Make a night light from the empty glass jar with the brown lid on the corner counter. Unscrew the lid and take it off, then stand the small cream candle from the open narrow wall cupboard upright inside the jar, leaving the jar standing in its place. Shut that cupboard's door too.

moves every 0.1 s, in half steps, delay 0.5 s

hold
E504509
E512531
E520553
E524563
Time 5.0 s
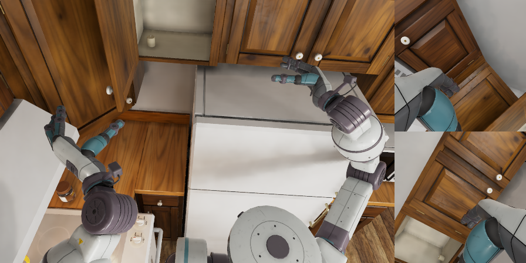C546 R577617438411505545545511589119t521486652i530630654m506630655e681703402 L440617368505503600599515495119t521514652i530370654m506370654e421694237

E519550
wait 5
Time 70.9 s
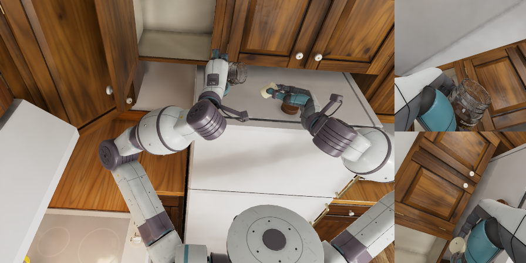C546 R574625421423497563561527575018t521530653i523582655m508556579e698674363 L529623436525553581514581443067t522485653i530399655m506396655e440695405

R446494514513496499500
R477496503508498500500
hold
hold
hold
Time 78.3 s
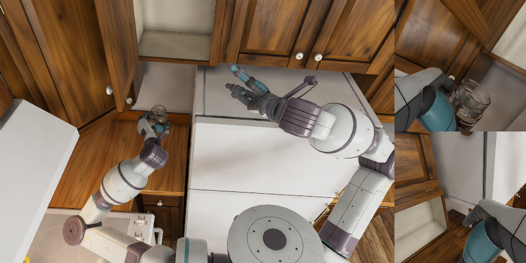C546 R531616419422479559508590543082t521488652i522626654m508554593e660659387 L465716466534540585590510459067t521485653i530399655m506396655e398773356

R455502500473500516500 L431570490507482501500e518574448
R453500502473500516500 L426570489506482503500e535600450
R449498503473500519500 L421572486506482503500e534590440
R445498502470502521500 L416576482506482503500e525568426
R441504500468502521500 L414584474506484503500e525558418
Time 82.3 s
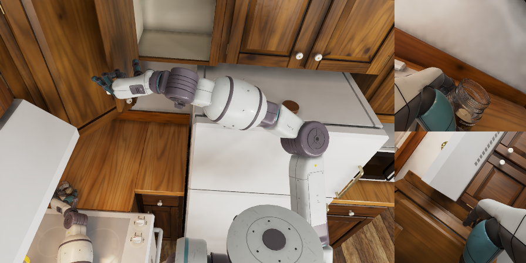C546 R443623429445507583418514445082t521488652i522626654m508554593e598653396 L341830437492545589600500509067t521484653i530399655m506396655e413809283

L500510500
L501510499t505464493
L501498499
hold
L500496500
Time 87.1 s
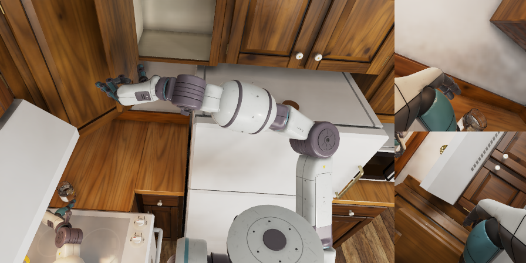C546 R449622422445507583418514445082t521488652i522626654m508554593e604650393 L352803407492545589600500509103t521504653i530380655m506381654e418793252

Ri502503499m500501509
Rt500499500i505503500m499507533
Ri507504500m497538555
Rt500499500i506504499m499564548
Rm502564526
Rm499533505
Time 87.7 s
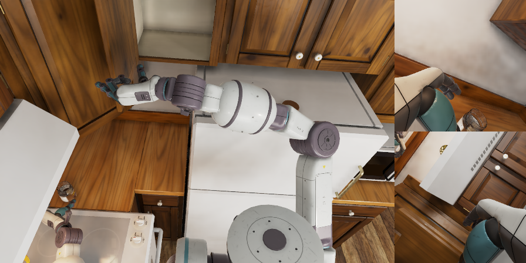C546 R448622422445507583418514445082t521488652i522625654m508554595e604650393 L352803407492545589600500509103t521504653i530380655m506381654e418793252

Rm499517499
Rm498508499
R499500507500502500500t500503501i500499500m499497500
R493500524500506500500t500507501i500496500m500489500
R485502541500510500500t500510501i500494499m500488500
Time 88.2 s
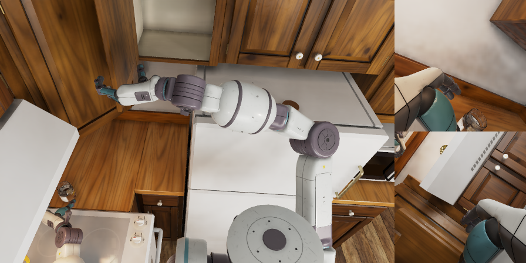C546 R448622422445507583418514445117t521487652i530626655m508622655e604650393 L352803407492545589600500509103t521504653i530380655m506381654e418793252

R478504554500512500500t500511500i500496498m500495500
R475504560500514500500t500505500i500497498m500496500e467488482
R478504562500516503500t500504500i500500499m500496500e466486480
R488502550500514503500t500503500i500497500e476492487
R507500532500510500500t500505500m499500500
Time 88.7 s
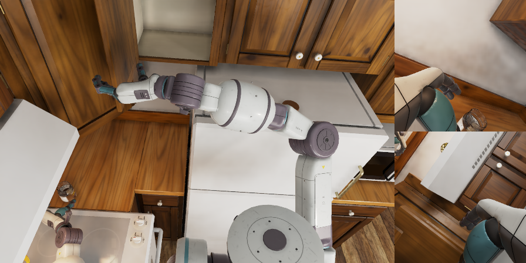C546 R447622426448507585416514448104t521494653i529619657m506618654e602650393 L352803407492545589600500509103t521504653i530380655m506381654e418793252

R526500520499508499500t500501500i500499500m499500500
R537500508t500501500i500499500
R541498501497504500500t500499500m500499500
R547498498497504500500
R557498500497506497500
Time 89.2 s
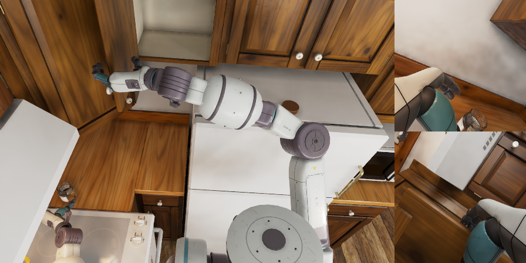C546 R444623440458507591410514458091t522502653i529614655m506614654e595648390 L351803407492545589600500509103t521504653i530380655m506381654e418793252

R572498504494510497500
R583498507492512497500e562486486
R591498511490514496500
R592496515490514496500
R589498521490514496500
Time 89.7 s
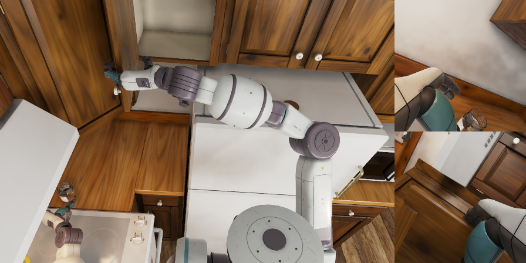C546 R457623441464509593408514463090t522503653i529613655m505613654e605647390 L352803407492545589600500509103t521504653i530380655m506381654e418793252

R585498528489514497500
R582500534489514497500
R582498539489514497500e544500490
R579498545489516497500
R577496548490516499500
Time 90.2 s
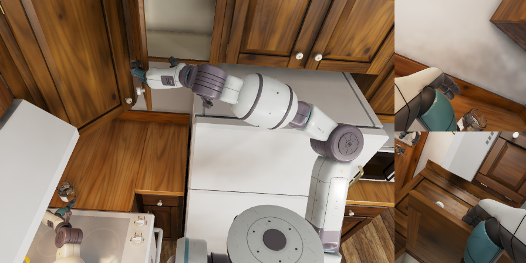C546 R478623444474516595405514471090t522502653i529613655m505613654e621645387 L352803406492545589600500509103t521504653i530380655m506381654e418793251

R572496552490516499500
R568498559489516497500
R565498565489516497500
R561498569490516499500m501500500
R557498573489516500500
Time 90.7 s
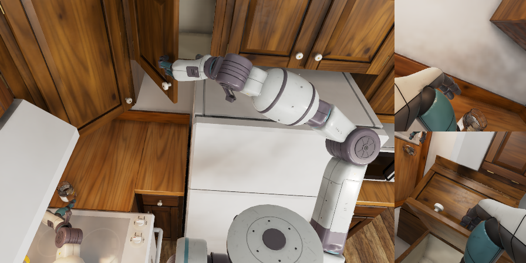C546 R499623454486525596402513482090t522502653i529613655m505613654e632646386 L352803407492545589600500509103t521504653i530380655m506381654e418793252

R550498572489516500500
R541498569492516500500
R534498565492514500500
R526500559494512500500
R521500555494510500500m499500500
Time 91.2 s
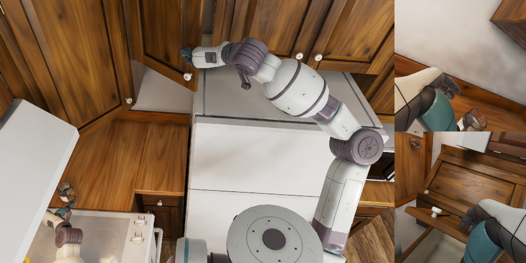C546 R517623471499535594401513494090t522502653i529613655m506614654e635649388 L352803407492545589600500509103t521504653i530380655m506381654e418793252

R519498552494510500500
R517498554493510501500
R513498555496510501500e463498506
R512500554496510501500
R509498545496510501500
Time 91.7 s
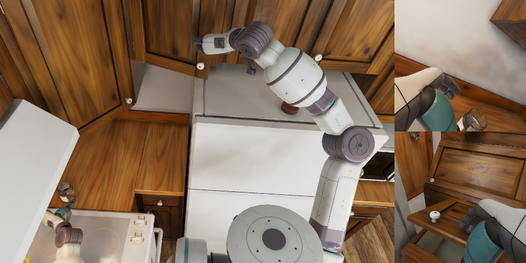C546 R526623487509542590401513504090t522502653i529613655m506614654e630651392 L352803407492545589600500509103t521504653i530380655m506381654e418793252

R507500535497508500500
R504500518
hold
R501498499500500500500
hold
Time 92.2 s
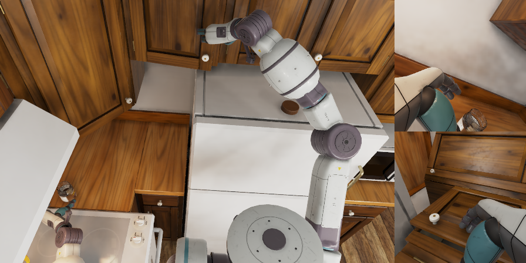C546 R530623501517548586402512512090t522502653i529613655m505614654e620651394 L352803407492545589600500509103t521504653i530380655m506381654e418793252

hold
R497502480t500497500i500503500m500503500
R500504458501498499500t500494500i500507500m500506500
R515512436510492493500t500491500i500509500m500509500
R532528428518482487500t500490500i500506501m500510500
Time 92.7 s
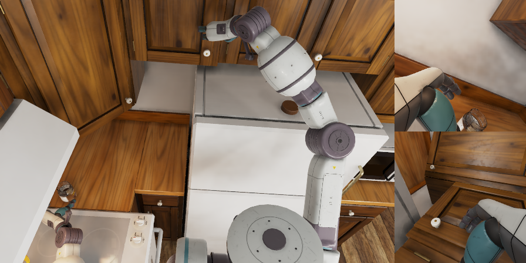C546 R531623502518548586402513513090t522502653i529613655m505614654e618651394 L352803407492545589600500509103t521504653i530380655m506381654e418793252

R551548421527472479500t500492499i500505500m500509500
R559560418531464472500i500505499
R563562411528460469500
R562558401518456470500
R560554396507450470500e614562484
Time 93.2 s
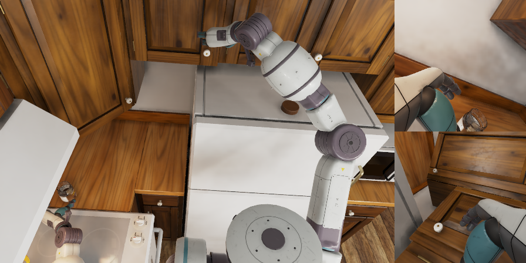C546 R532625491515540590402517509110t521493653i530623655m505623655e632651391 L351803407492545589600500509103t521504653i530380655m506381654e418793252

R559550401497444472500e595568492
R556544415487440476500
R551542429477440480500
R539530435470440485500
R528524438469442489500
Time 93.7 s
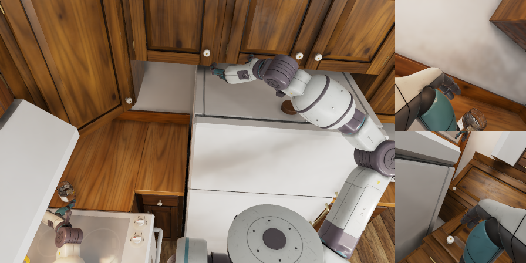C546 R546639467487519597411542480119t521489652i530628654m505629655e668663386 L352803407492545589600500509103t521504653i530380655m506381654e418793252

R517518438470448493500
R510512445473458496500
R507506459477468497500
R504506473484478499500
R500504489492488500500
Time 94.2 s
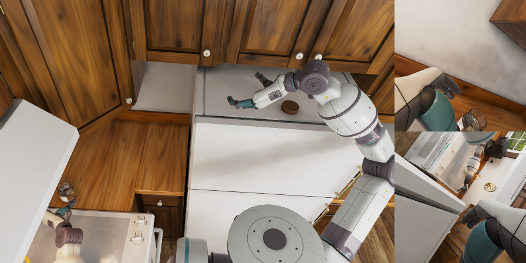C546 R556649446446539574441546433119t521488652i530628654m505629654e679679390 L352803407492545589600500509103t521504653i530380655m506381654e418793252

R499502496
hold
hold
hold
R500500503
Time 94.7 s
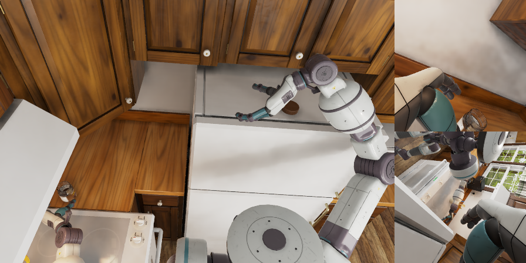C546 R557652435430550552461534415119t521488652i530628654m505629654e677684395 L352803407492545589600500509103t521504653i530380655m506381654e418793252

R499502504
hold
hold
hold
hold
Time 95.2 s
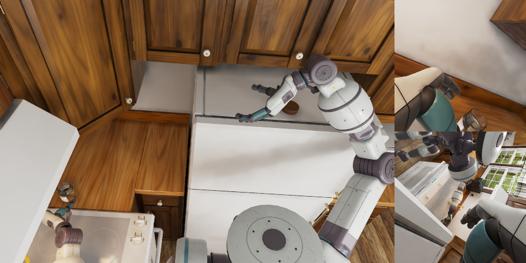C546 R557652435430550551462534414119t521488652i530628654m505629654e677684395 L352803407492545589600500509103t521504653i530380655m506381654e418793252

hold
hold
hold
hold
hold
hold
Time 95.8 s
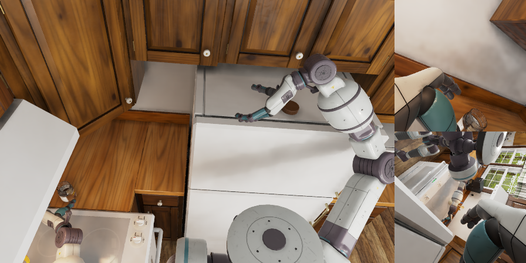C546 R557652435430550551462534414119t521488652i530628654m505629654e677684395 L352803407492545589600500509103t521504653i530380655m506381654e418793252

hold
hold
hold
hold
hold
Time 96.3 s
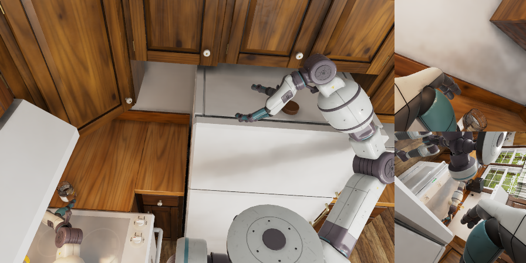C546 R557652435430550551462534414119t521488652i530628654m505629654e677684395 L352803407492545589600500509103t521504653i530380655m506381654e418793252

hold
hold
hold
hold
hold
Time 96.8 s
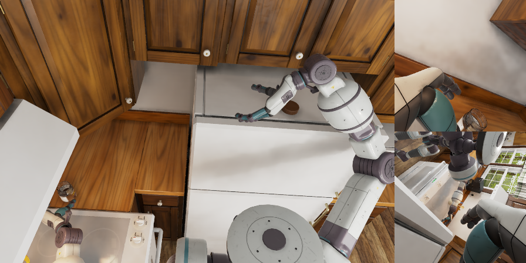C546 R557652435430550551462534414119t521488652i530628654m505629654e677684395 L352803407492545589600500509103t521504653i530380655m506381654e418793252

done
